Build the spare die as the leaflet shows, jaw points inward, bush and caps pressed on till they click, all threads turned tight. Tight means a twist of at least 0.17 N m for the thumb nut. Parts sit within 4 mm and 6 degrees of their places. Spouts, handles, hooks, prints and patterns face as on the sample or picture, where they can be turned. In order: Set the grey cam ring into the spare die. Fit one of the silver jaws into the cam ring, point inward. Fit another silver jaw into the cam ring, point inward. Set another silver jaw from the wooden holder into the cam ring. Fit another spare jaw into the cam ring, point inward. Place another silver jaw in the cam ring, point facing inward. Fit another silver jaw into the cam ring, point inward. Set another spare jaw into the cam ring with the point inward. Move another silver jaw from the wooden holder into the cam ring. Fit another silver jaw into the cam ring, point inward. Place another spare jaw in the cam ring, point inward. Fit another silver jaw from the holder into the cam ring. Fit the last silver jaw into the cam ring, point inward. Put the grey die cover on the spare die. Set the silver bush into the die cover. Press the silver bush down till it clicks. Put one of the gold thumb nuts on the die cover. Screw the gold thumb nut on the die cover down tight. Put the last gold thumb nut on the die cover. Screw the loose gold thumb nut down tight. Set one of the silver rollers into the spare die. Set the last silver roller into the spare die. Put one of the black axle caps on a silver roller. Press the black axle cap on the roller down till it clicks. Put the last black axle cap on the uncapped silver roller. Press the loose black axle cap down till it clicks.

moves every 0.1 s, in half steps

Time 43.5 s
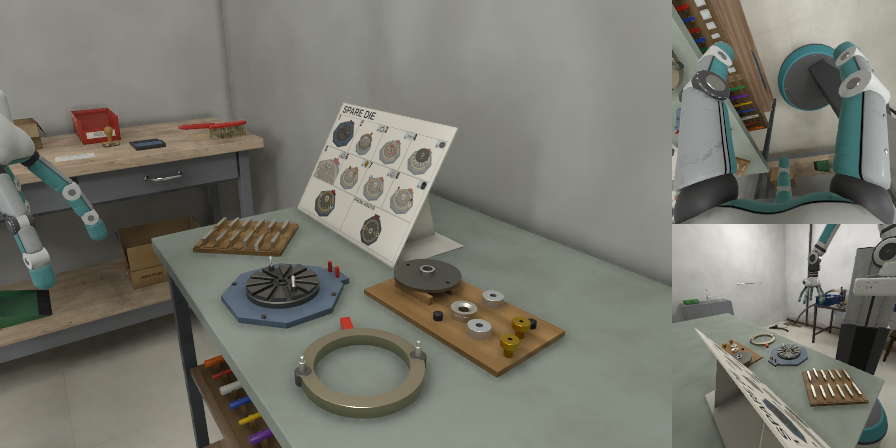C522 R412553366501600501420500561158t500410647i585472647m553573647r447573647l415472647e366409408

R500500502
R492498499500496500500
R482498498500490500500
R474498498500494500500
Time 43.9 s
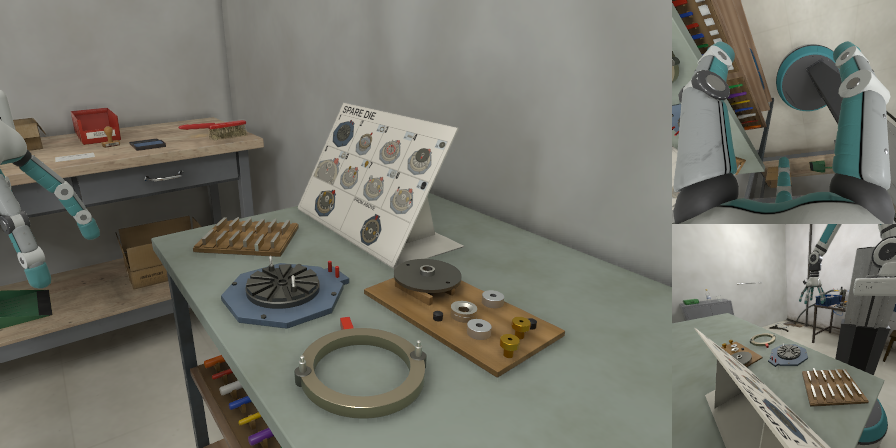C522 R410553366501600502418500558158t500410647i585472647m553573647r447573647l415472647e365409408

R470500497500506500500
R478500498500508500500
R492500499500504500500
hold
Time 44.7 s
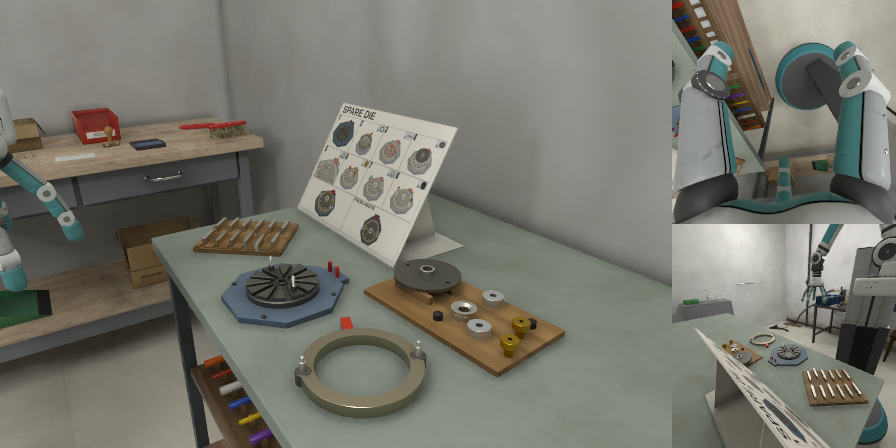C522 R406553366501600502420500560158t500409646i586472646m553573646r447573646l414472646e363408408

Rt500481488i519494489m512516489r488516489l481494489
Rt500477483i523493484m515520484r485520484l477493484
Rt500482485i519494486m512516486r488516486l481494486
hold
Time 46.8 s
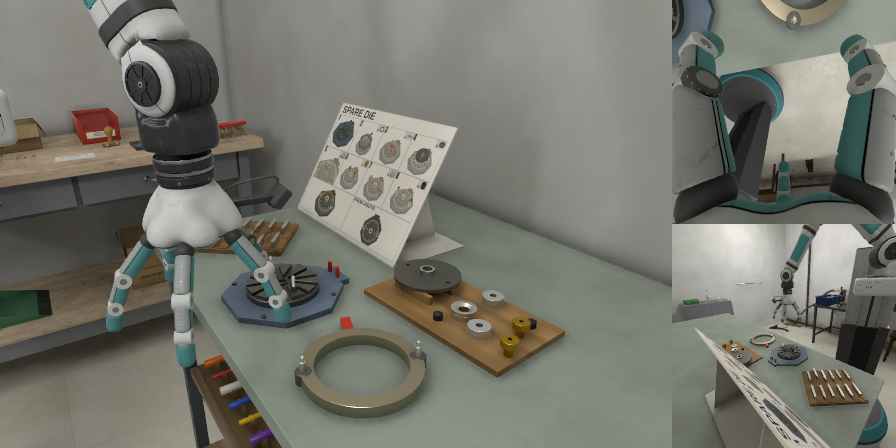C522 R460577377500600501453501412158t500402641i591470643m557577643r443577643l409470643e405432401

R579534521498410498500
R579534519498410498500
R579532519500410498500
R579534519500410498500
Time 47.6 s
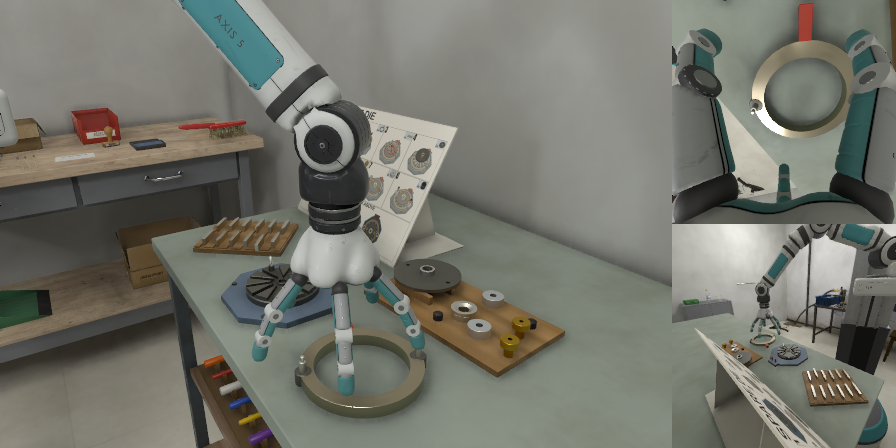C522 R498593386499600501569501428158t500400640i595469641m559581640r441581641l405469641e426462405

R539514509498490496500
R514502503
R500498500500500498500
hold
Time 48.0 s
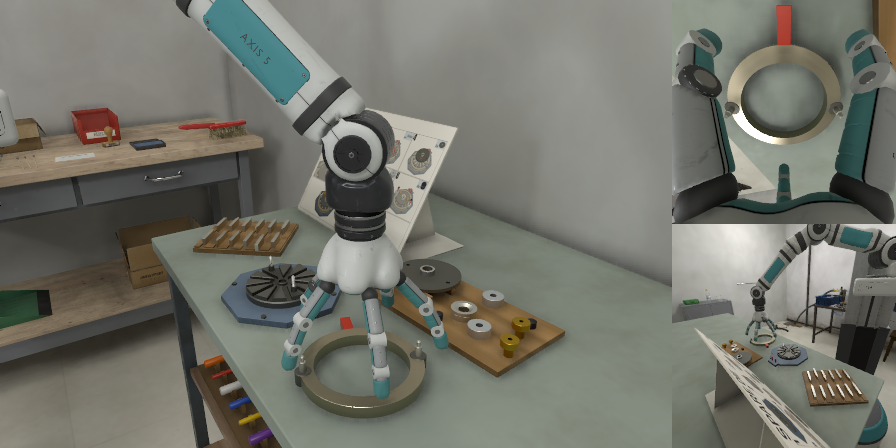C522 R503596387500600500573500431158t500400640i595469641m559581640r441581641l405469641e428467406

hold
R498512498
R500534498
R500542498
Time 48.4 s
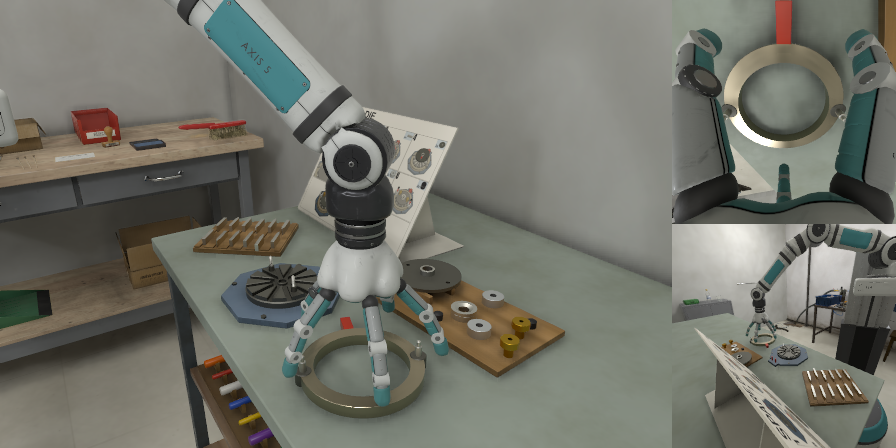C522 R504599387500600500572500431158t500400640i595469641m559581640r441581640l405469641e429470406

R498534498
R496520500
hold
hold
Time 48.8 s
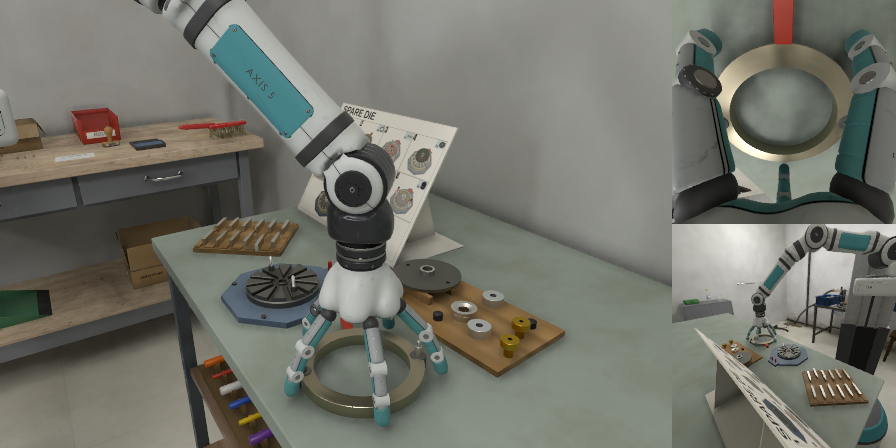C522 R504605387500600500572500431158t500400640i595469641m559581640r441581640l405469641e430474405

hold
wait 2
R496496500
hold
R498496500
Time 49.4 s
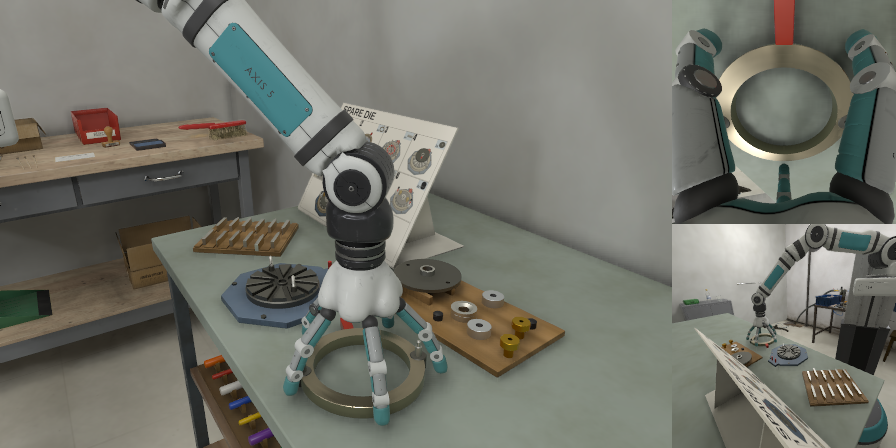C522 R503604387500600500572500431158t500400640i595469641m559581640r441581640l405469641e430474405

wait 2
Rt500502502i498501502m498498502r501498502l502501502
Rt500506504i494502504m496495504r504495504l506502504
Rt500509506i491503506m495492506r506492506l509503506
Rt500511505i489503505m494491505r507491505l511503505
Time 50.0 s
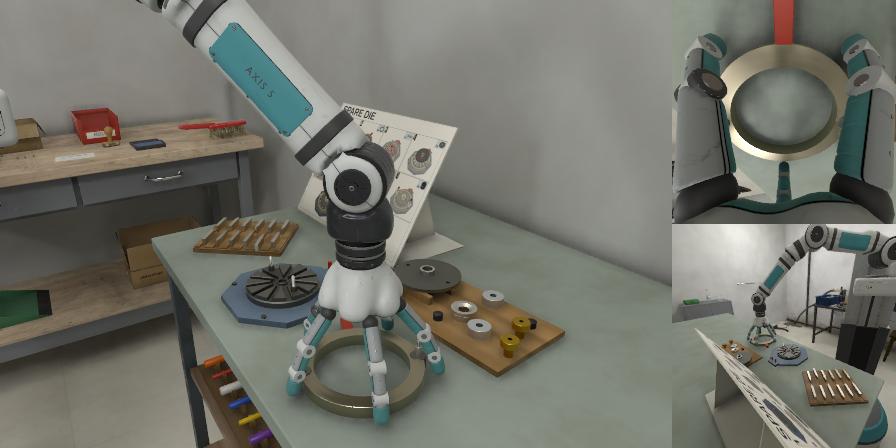C522 R504604387500600500572500431158t500405644i591471644m556578644r444578644l409471644e430474405

Rt500510503i489504503m493490503r507490503l511504503
Rt500508501i494502501m496495501r503495501l506502501
Rt500500499i499500500m499499500r501499500l501500500
Rt500506502i479507506m487482506r513481506l521507506
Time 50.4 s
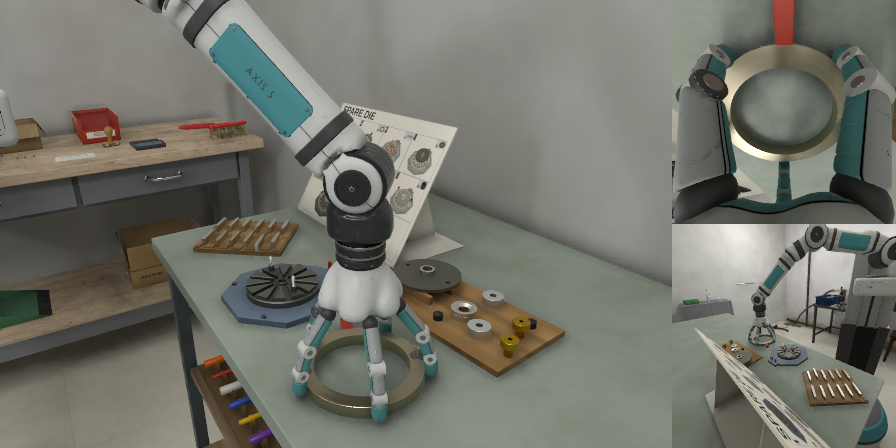C522 R503605387500600500572500431158t500412646i584473646m552572646r448572646l416473646e430474405

Rt500521505i458513506m474464506r526463506l542514506
Rt500533505i444518501m465452501r535451501l557518501
R496494502m466454501r534454501l556519501
R496476502i445519501m467455501
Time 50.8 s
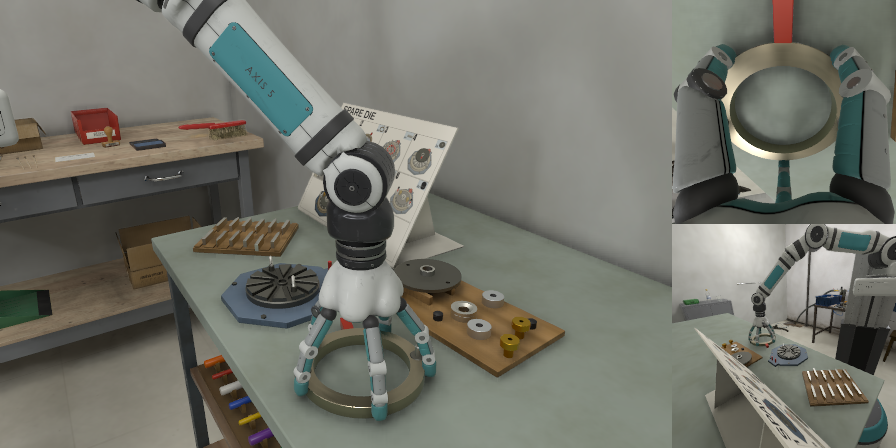C522 R504604386500600500572500431156t500413647i582473647m550568647r450569647l418473647e430473405

R496450502
R498412504500506500500t500533505r533454501
R491388515500516500500
R472410542500532500500
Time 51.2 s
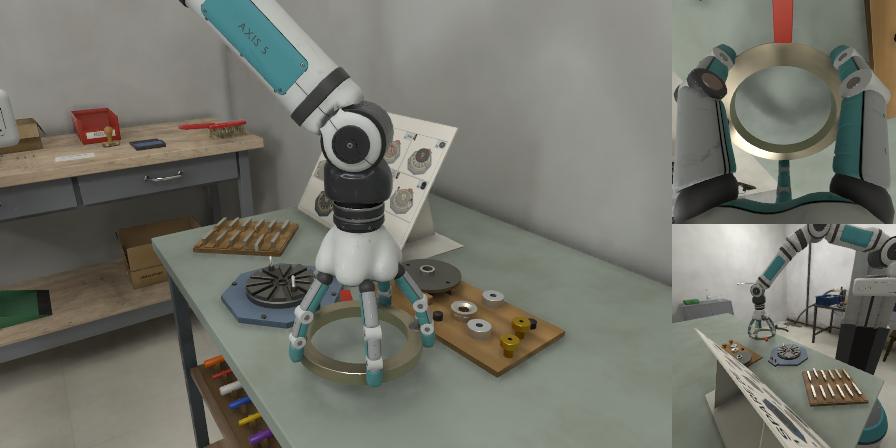C522 R503590388500600500569500427156t500413647i582473647m550568648r450569647l418473647e426462407

R454448570500550500500
R442478589500564500500
R440486597500572500500
R437492601502574500500
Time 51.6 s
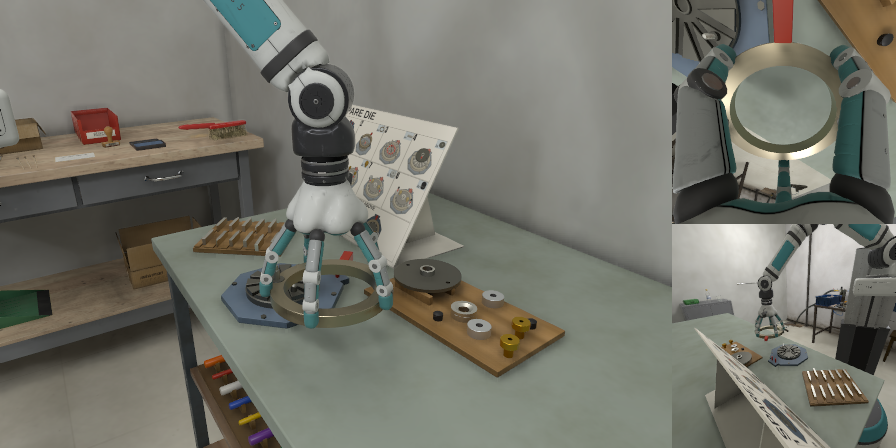C522 R492584406500600499530499405156t500413647i582473647m550568648r450569647l418473647e421448417

R435492601502574500500
R435490599502574500500
R438494597502568500500
R444506588502552500500m468455501r532454501l556518501
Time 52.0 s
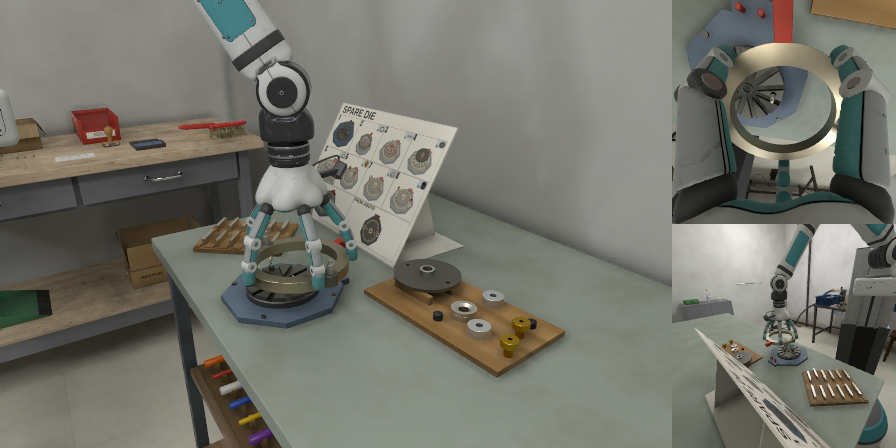C522 R479585428501600499476500403156t500413647i582473647m550568648r450569647l418473647e417440428

R452520572502532500500
R470534544502516500500
R486540519
R496522504
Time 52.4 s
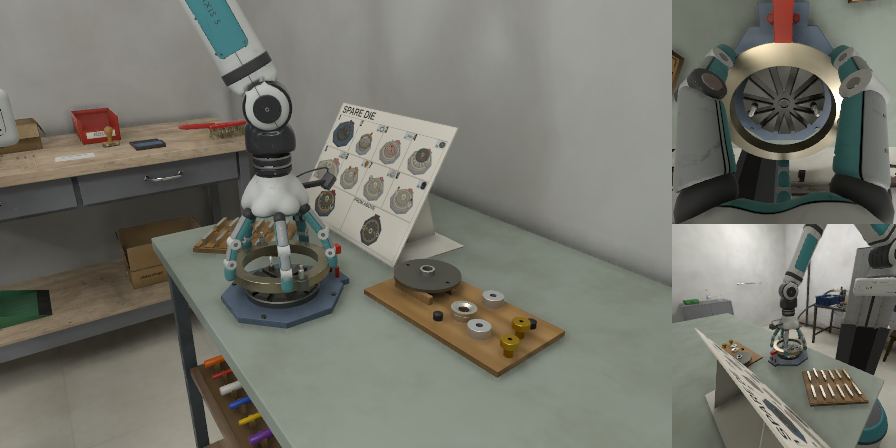C522 R472593439500600500461500408156t500412647i582473647m550568648r450569647l418472647e419443434

R498500500
Rt500534505i445518501m469455501r532454501l556519501
hold
R498492500
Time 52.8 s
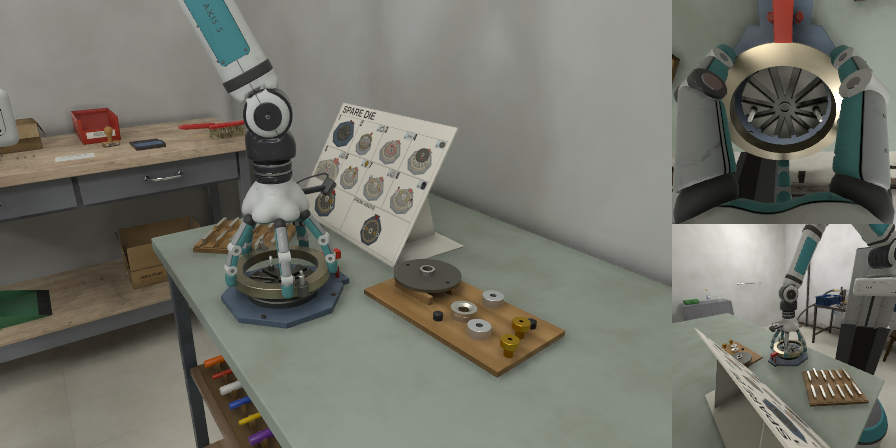C522 R472594439500600500461500408156t500412647i582473647m550568648r450569647l418472647e419444434

R498496498
R498502496500498498500
R498508496
R498514498
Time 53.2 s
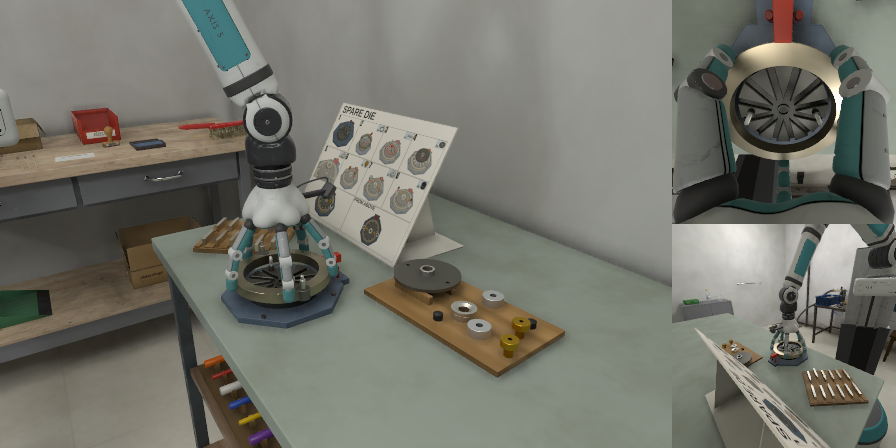C522 R472597439501600500462500408156t500412647i582472647m550568648r450569647l418472647e420446434

R498516500
R498512500
R496502500
R496494500i445517501m470455501r531454501
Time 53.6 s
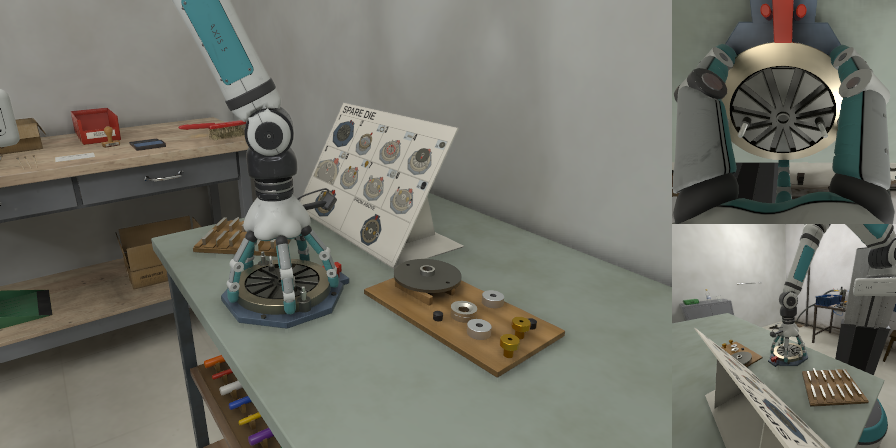C522 R472601439501600500462500408156t500412647i582472647m550568648r450569647l418472647e422449434

hold
hold
R498496500t500525504i461512504m479469504r521467504l540513504
Rt500507502i489503503m494491503r506491503l511504503
Rt500499500i501500500m500501500r500500501l499500500
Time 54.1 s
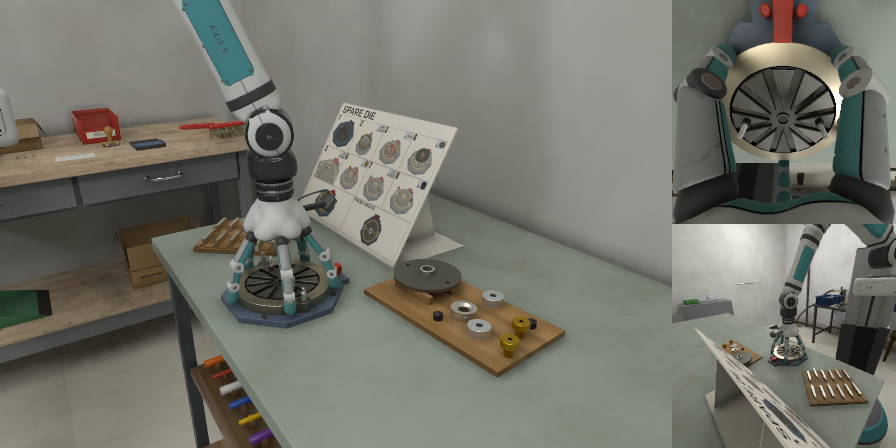C522 R472601439500600500462500408157t500412646i582472647m551568647r449569647l417472647e423450434

Rr500501500
Rm500500501
Rt500500501i500500501m500500501r500500501l500500501
Rt500497499i502499499m502502499r498502499l498499499
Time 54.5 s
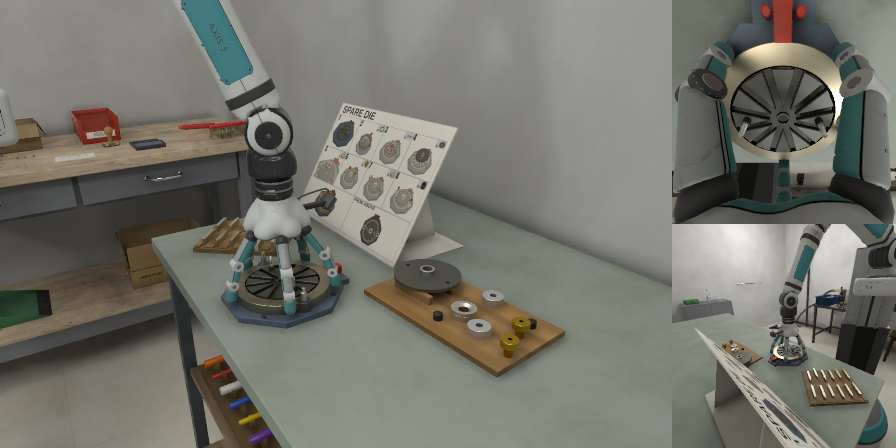C522 R473601439501600500462500408158t500410646i584472647m552571647r448571647l415472646e422449434

Rt500493497i507498497m504506497r496505497l494498497
Rt500493496i508498496m505507495r496506496l493498496
Rt500496497i506499497m504505496l495499497
Rt500499499m502503498
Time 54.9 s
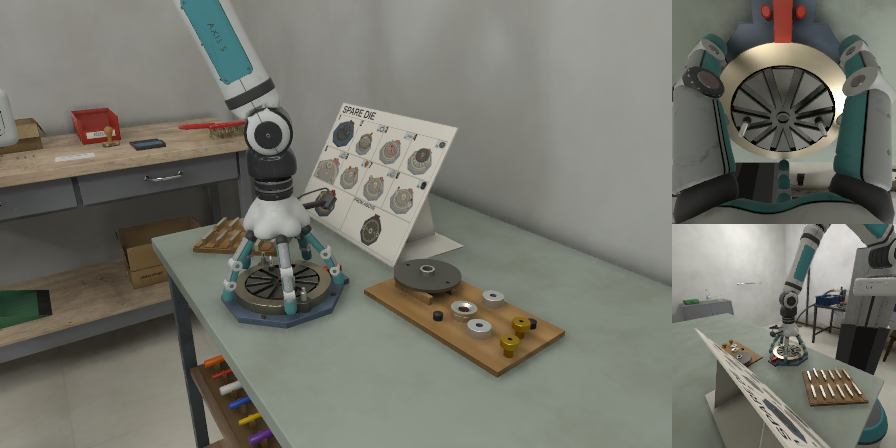C522 R472601439501600500462501408158t500403643i591470644m556576644r444577644l409470643e422449434

hold
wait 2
R498496500
R498488500
R498472500
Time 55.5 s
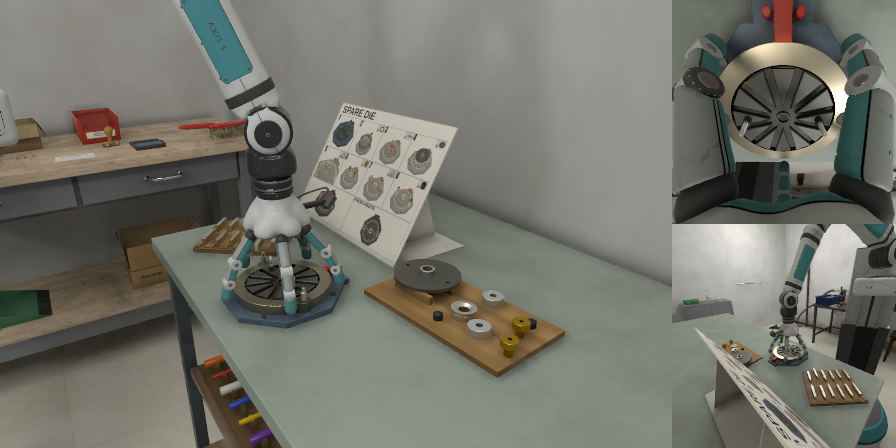C522 R472601439501600500462501408158t500403643i592470643m557578643r444578643l409470643e422448434

R496450500
R496434500
R498438500
R498454500
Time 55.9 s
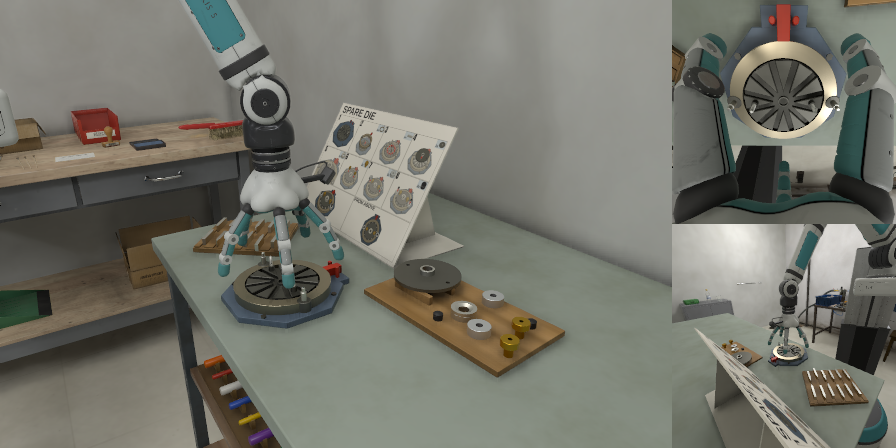C522 R472588439501600500462501408158t500403643i592470643m557578643r444578643l409470643e416440434

R498476500
hold
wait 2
Rt500501500i501500499l498500499
Rt500502501i507498496m499498501r501498501l493498497
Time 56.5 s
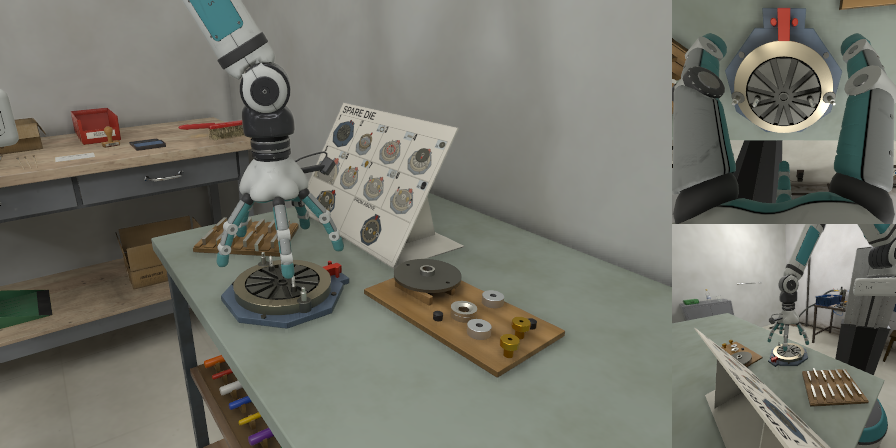C522 R472586439501600500462501408158t500403643i592470643m557578643r444578643l408470643e415438433

Rt500505502i512496493m497496502r502497502l485495491
Rt500506503i516495490m496495503r503495503l486495491
Rt500505503m497496503r503496503l485495489
Ri509497493
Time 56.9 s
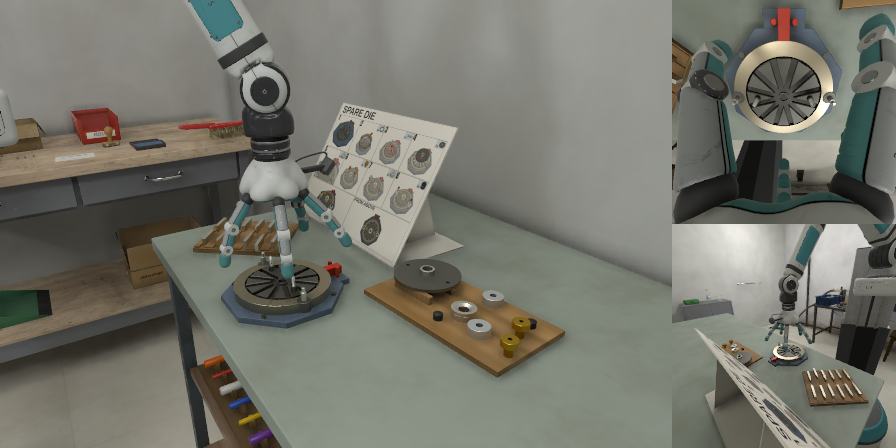C522 R472586439501600500462501408158t500409646i606465634m554574646r446574646l393465634e415438434

Ri506498495l495499496
Rl498500498
hold
R498492498t500503500m498497500r502497500
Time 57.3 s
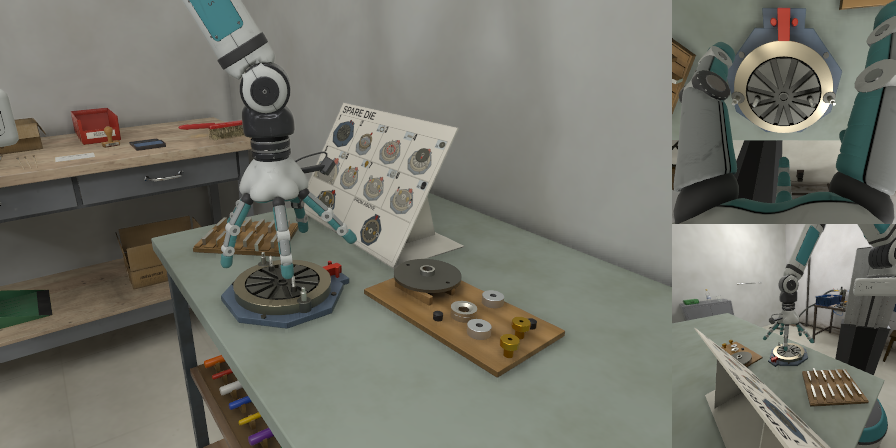C522 R472585439501600500462501408158t500411647i612463630m553573647r447573647l388464629e415438434

R498484498t500507500m496494500r504494500
R498486500t500510500m494492500r506492500
R498492500t500510500m494491500r506491500
Rt500509500m494491500r506491500
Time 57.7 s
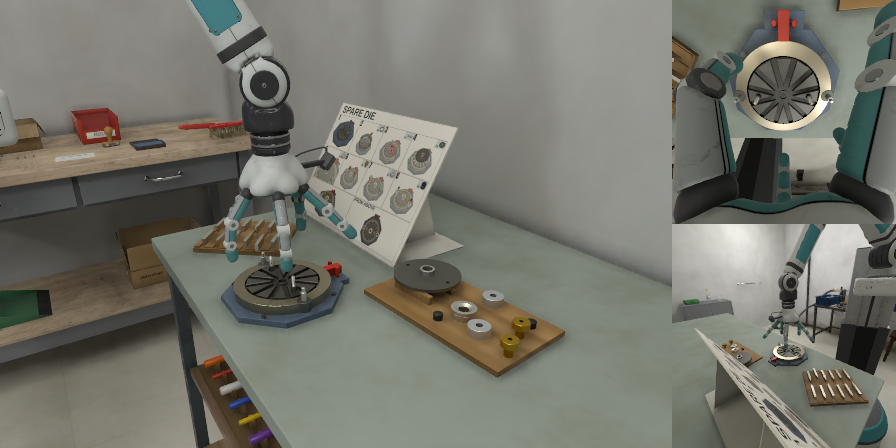C522 R473583439501600500462501408140t500422647i612463630m546563647r454563647l387464629e414437433

Rt500507500m494492500r506491500
Rt500505500m493492500r507491500
Rt500505500m493492500r507491500 B500498500
Rt500506500m494491500r507491500 B499492501
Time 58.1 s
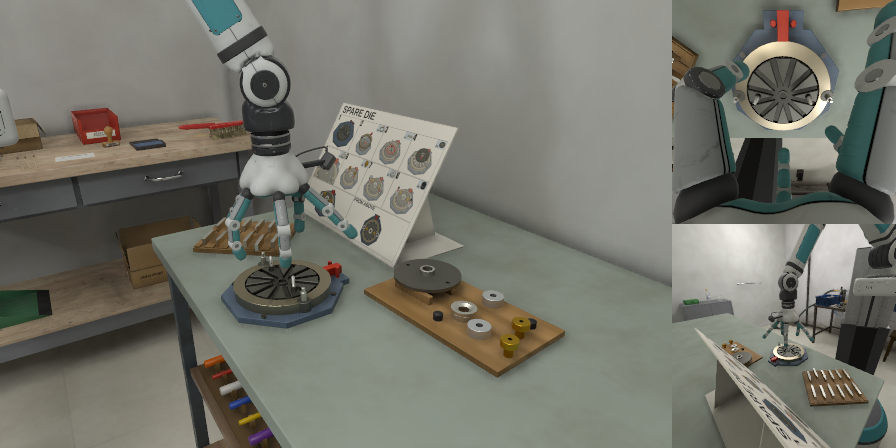C522 R473583439501600500462501408121t500428647i612463630m539555647r461554647l387464629e414437433

Rt500507500m494491500r507491500 B497484502
Rt500508500m494491500r507491500 B495476503
Rt500508500m493491500r507491500 B494468503
Rt500509500m493491500r507490500 B493462504
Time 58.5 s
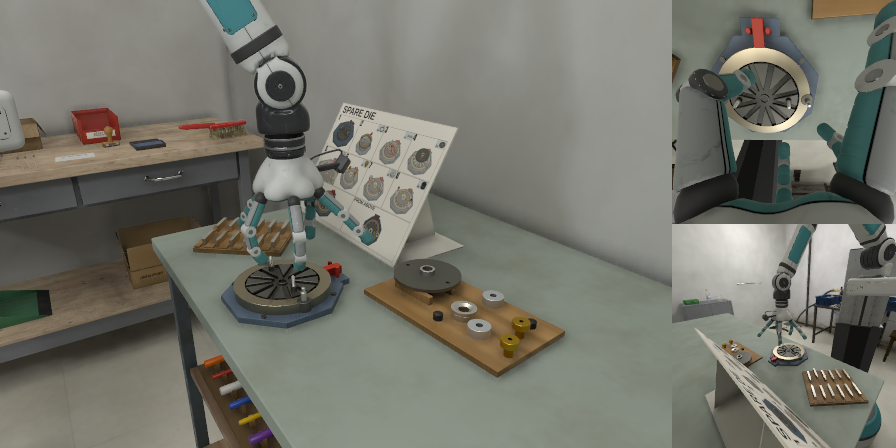C522 R480583431501600500463500407095t500439647i612463630m531543647r470542647l387464629e421437426

Rt500508500m493490500r507490500 B492456505
Rt500508500m493490500r507490500 B491452505
Rt500509499m493490499r507490499 B490448506
Rt500510499m493490499r507490499 B490445506
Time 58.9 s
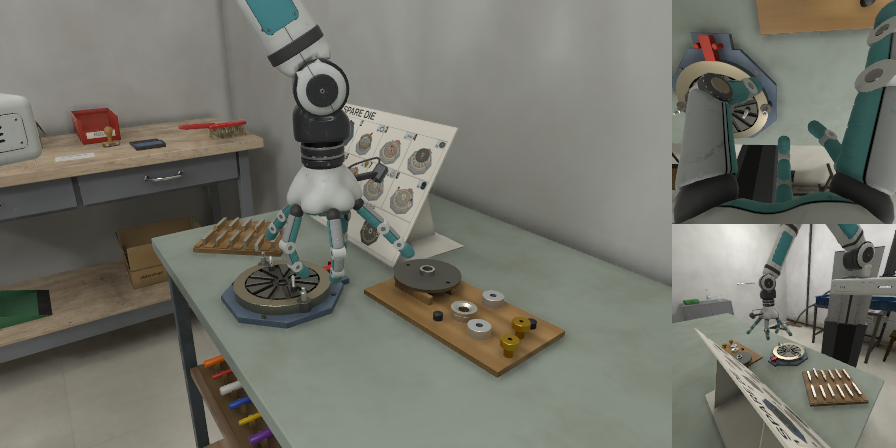C522 R495583417501600500464500407069t500449647i612463630m523532647r478531647l387464629e434437412

Rt500511500m493490500r507490500 B489443506
Rt500511500m493490500r507490500 B489442506
Rt500512500m493491500r507491500 B490443506
Rt500512500m493491500r507490500 B490445506
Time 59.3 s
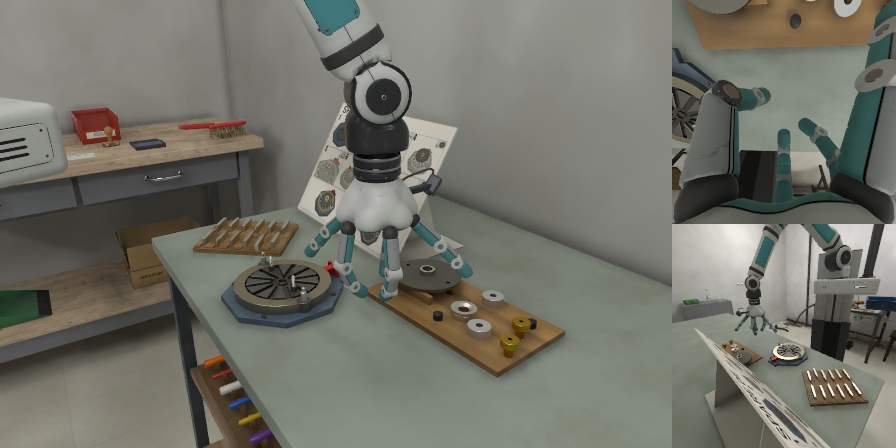C522 R512584401501600500466501406042t500463647i612463629m515521647r486520647l387464629e452437395

Rt500511500m493490500r507491500 B490448506
Rt500511500m497495500r503495500 B491452506
Rt500511500m496495499r503496499 B492457505
Rt500512500 B493462504
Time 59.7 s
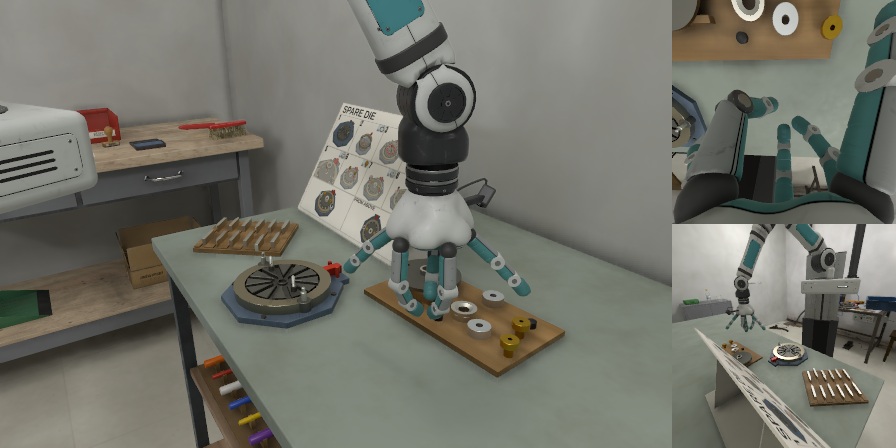C522 R526584388501600500467501405022t500477647i612463630m510514647r490513647l387464629e466437381

Rt500503499m498498499r502498499 B494469503
Rt500508496i498501502m494492496r506492496l502500502 B496476502
Rt500502500i501500500m500499500r500499500l500500501 B497484502
Rt500503501r499501501 B499492501
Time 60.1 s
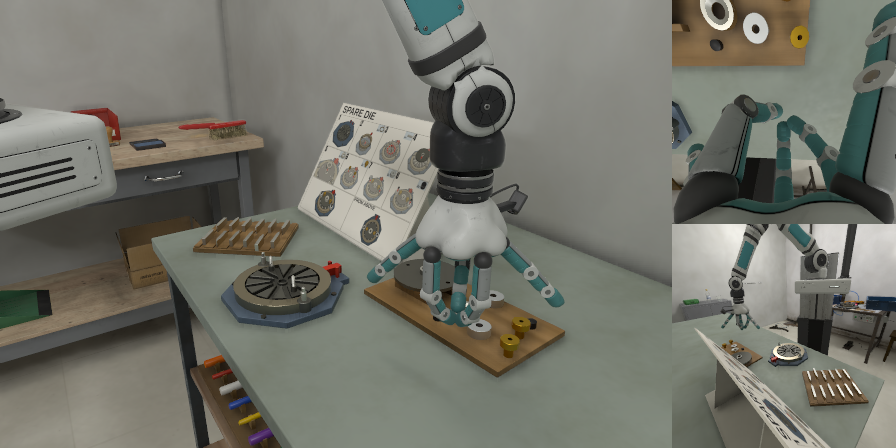C522 R533584383501600500468501405011t500484645i612464630m508510645r493509645l387463629e474437374

Rt500501502
Rt500505497i499500501m497496498r503497498l501500501
Rt500501500i501500499m500501500r500501500l499499498
Rm500501501l498499498
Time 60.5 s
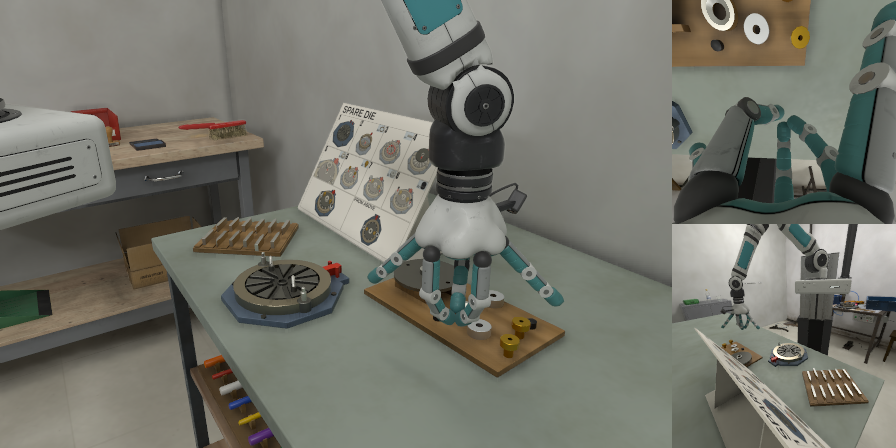C522 R532583383501600500468500405010t500486645i612464630m508510645r493510646l389464631e474437373

hold
hold
Ri502499498l499500499
hold
hold
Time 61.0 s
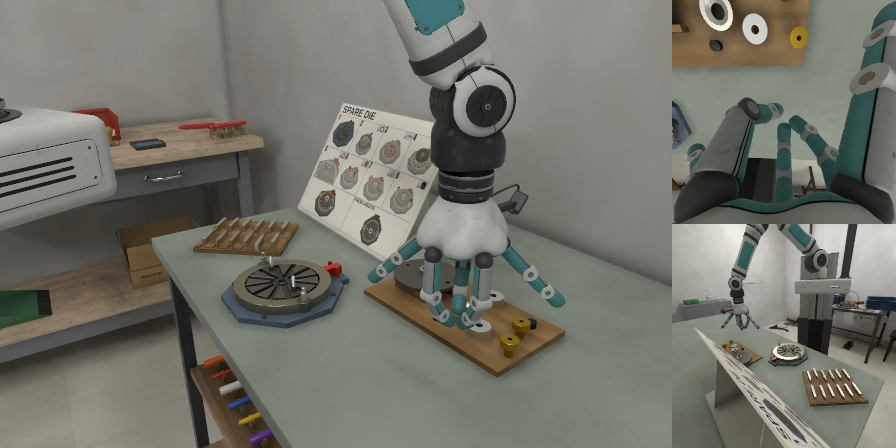C522 R533584383501600500468501405014t500485646i612464630m509512647r492512646l388463630e475437373

R486498521i500500499
R472496548500496500500
R455498581500486500500
R445502604500476500500i503499497
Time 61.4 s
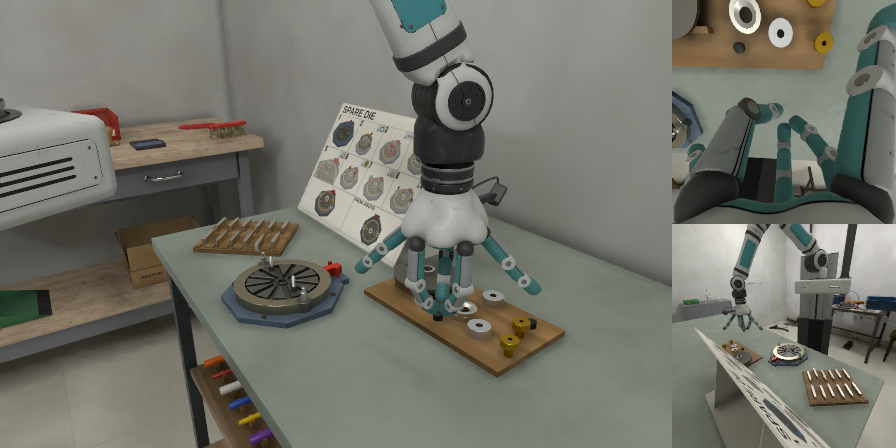C522 R527583393501600500473500404014t500485646i609465632m509512647r492512646l388463629e472436379

R438506615500464500500i504499496
R438506615500452500500i504499496
R436506615500446500500i504499496
R436506615502442500500
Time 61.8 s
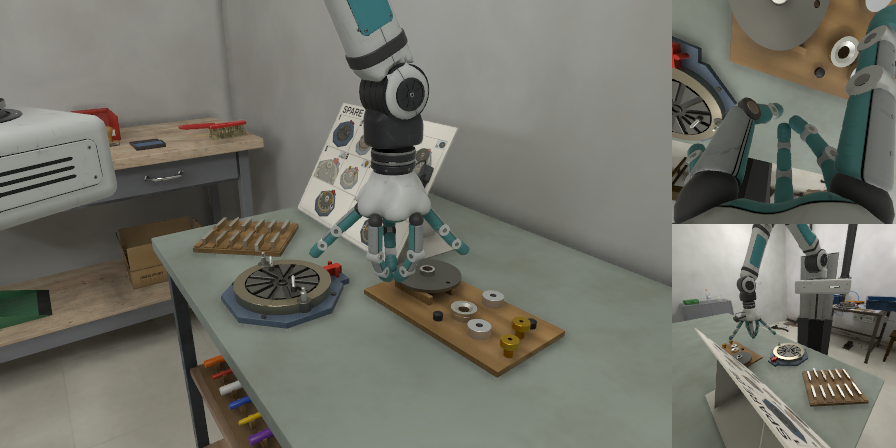C522 R515585418501600499506499400014t500485646i610465632m509512647r492512646l388463629e467436394

R438506615502442500500
R440506615500442500500
R438506613500442502500
R438506615502444502500
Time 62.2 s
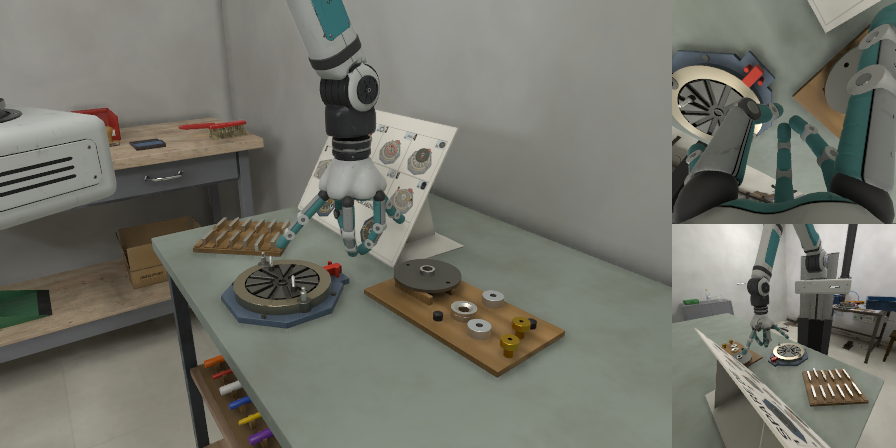C522 R501587444501600499548499412014t500485646i611464631m509512647r492512646l388463629e459438408

R440506613502444502500
R440508613502442500500
R440506613502442500500
R440506615502444500500
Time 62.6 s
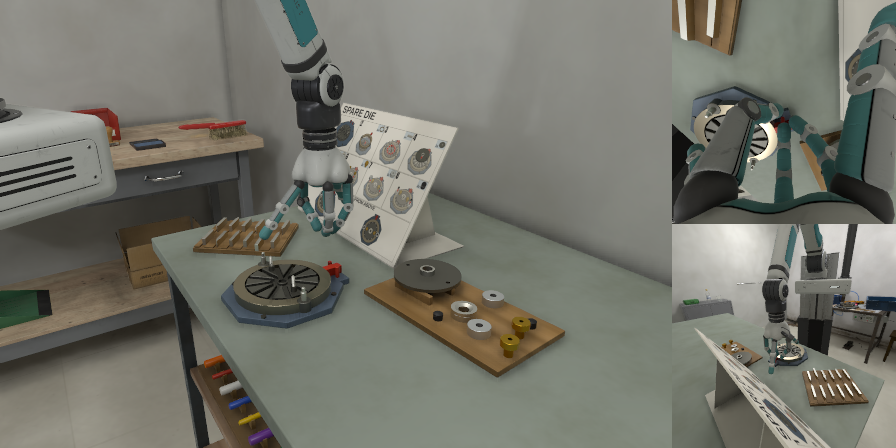C522 R489589470501600500581499441014t500485646i611464631m509512647r492512646l388463629e451444421

R438506613500444502500
R438506613500448502500
R440506613502458500500
R445506608502470500500
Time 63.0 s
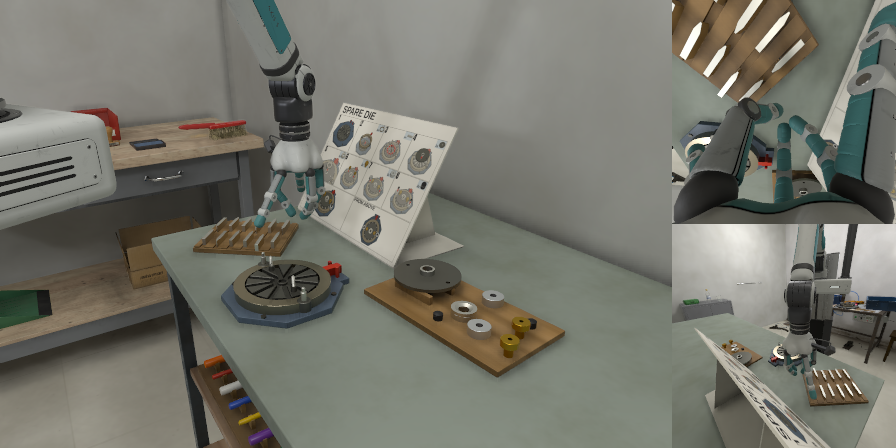C522 R475590495500600499597499475014t500485646i611464631m509512647r492512646l388463629e443454433

R455504584502482502500
R469502558
R486500527
R496498506502500500500
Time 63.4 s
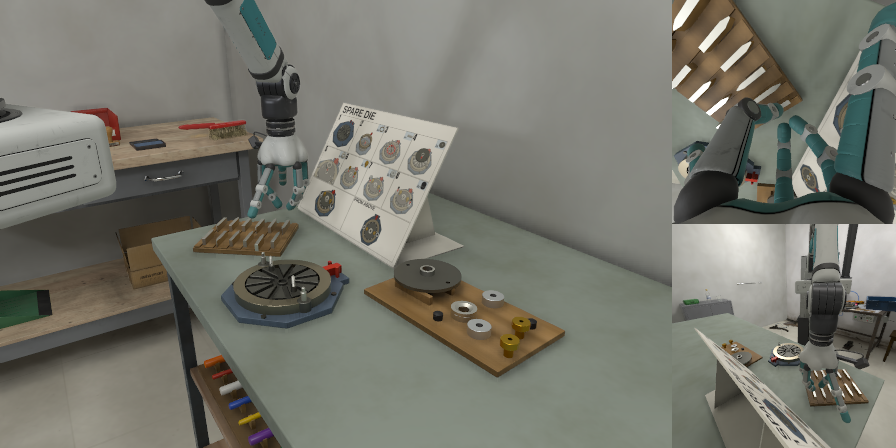C522 R468592510500600499599500483014t500485646i611464631m509512647r492512646l388463629e439461439

hold
hold
hold
hold
R502498496
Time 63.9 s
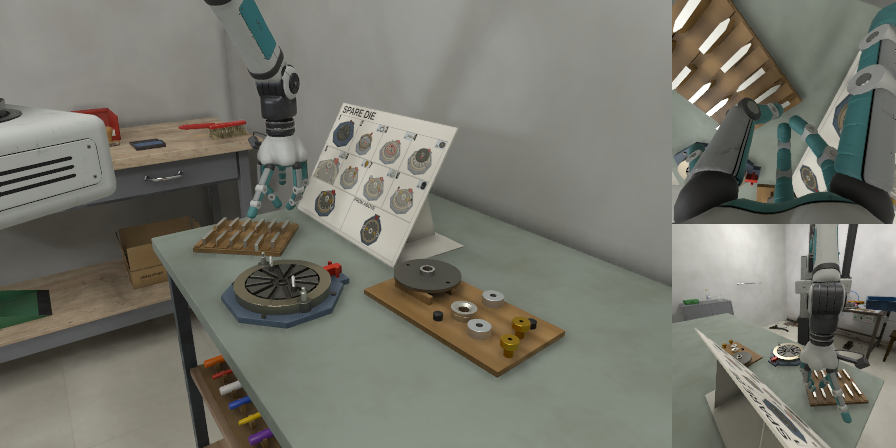C522 R468591510500600500599500483014t500485646i611464631m509512647r492512646l388463629e439461439

R504498494
hold
hold
hold
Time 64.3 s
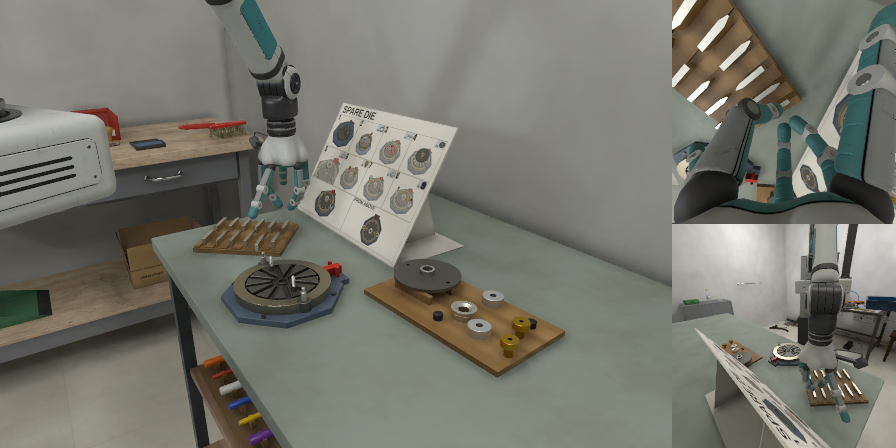C522 R469592509500600500599500483014t500485646i611464631m509512647r492512646l388463629e439461438

R502524500
R504546502
R502542500
R502522500
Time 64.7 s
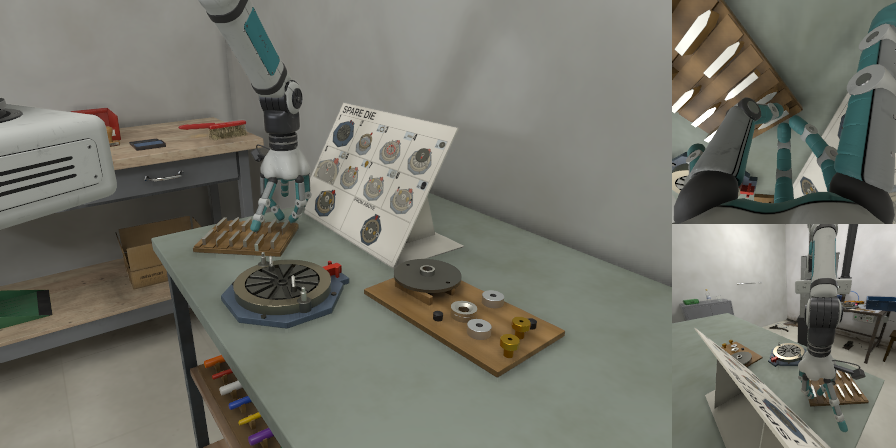C522 R469599510500600500599500483014t500485646i611464631m509512647r492512646l388463629e440467440

R500512498
R500510496
R500506496
hold
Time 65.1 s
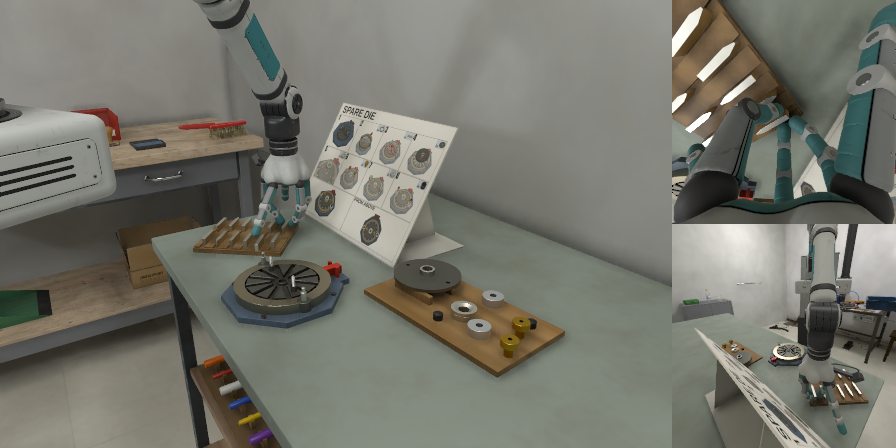C522 R469602510500600500599500483014t500485646i611464631m509512647r492512646l388463629e440469441

R500498498
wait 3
Rt500503500i502499498m498497500r502497500
Rt500505500m497496500r502496500
Rm497495500r503496500
Rt500505500m496495499r503496500
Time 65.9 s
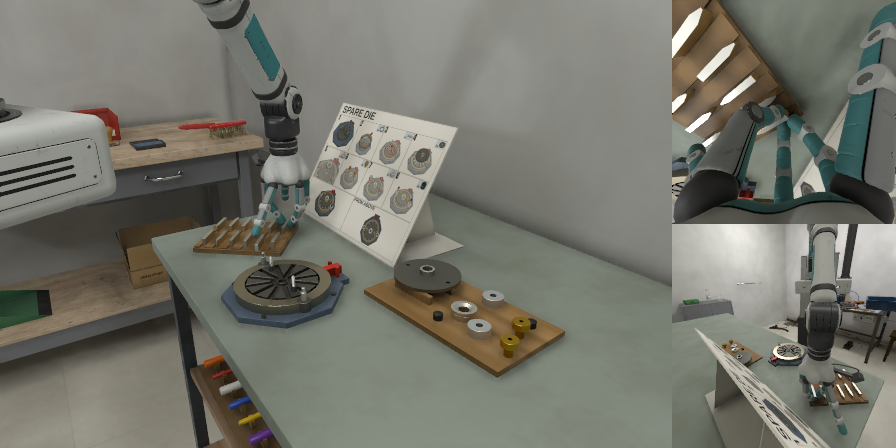C522 R469601510500600500599500483008t500488647i611464631m507509648r493509647l388463629e440469441

Rt500502499m498497498r502498499
Rt500507496i499500500m495494495r504495496l503501503
Rt500512492i497501503m493491492r507492493l506502505
Rt500513491i494502505m492490492r507491492
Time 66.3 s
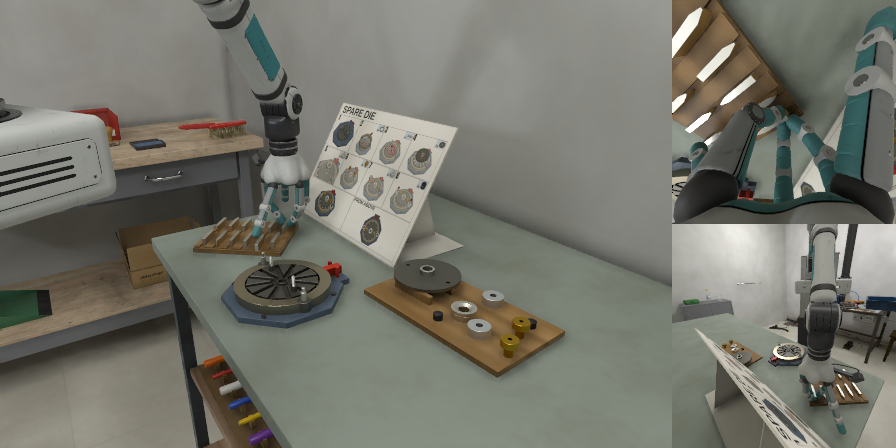C522 R469602510500600500599500483005t500489646i608465634m506508647r494508646l391465633e440469441

R500488496t500513492i494502505m492490493r507491493l506502505
R501472494i494502504l506502505
R502454480500498500500i495502504l506502505
R502440458500494500500i496501503l506502504
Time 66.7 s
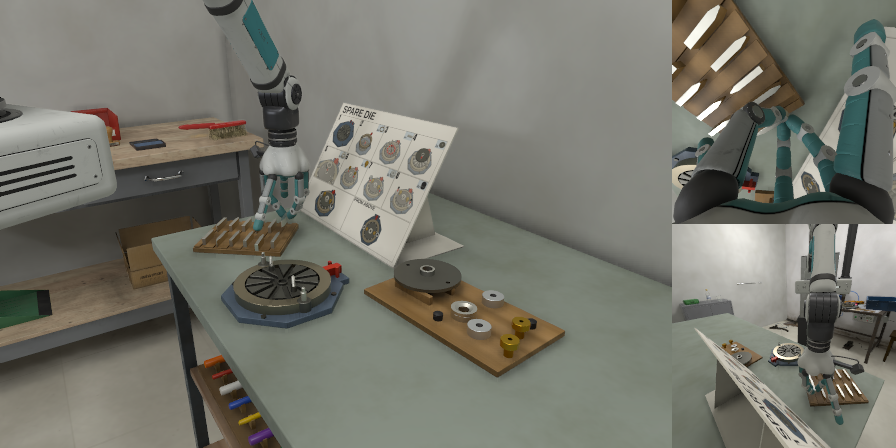C522 R469595507500600500599500484005t500490646i602467639m506508647r494508646l398467638e440464439

R502442430500488500500i495502503l506502504
R502460406500478500500i498500501
R503480392498472500500l505502503
R501494390498470500500i497501501
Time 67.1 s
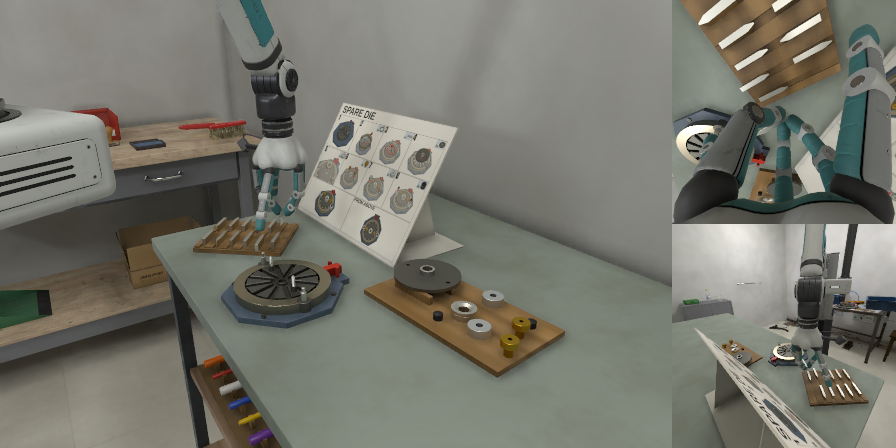C522 R469588487500600500600500502005t500490646i599468640m506508647r494508646l404469642e440447430

R501498390500470500500
R501498388500470500500i496502502l503501502
R503502388498472500500i495502503l503501502
R503510390498476500500i494502503l503501501
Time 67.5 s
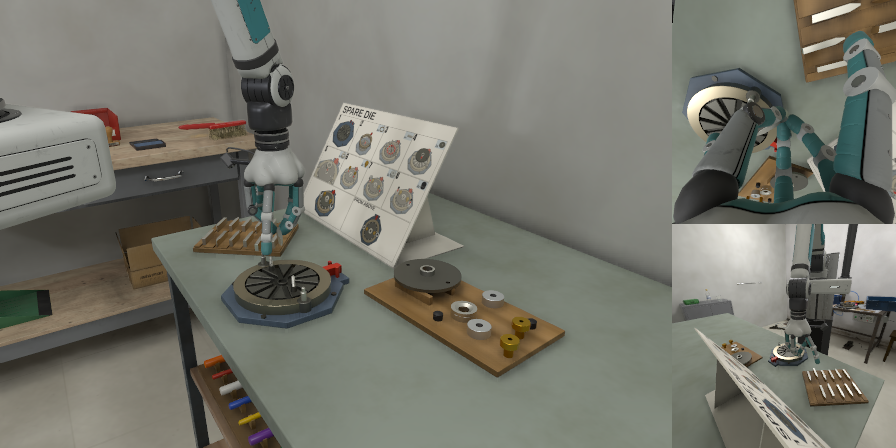C522 R469589463500600500597500523005t500490646i593470643m506508647r494508646l407470644e442438421

R502518408498484500500l501500500
R501528440
R501526468l502501501
R499514488
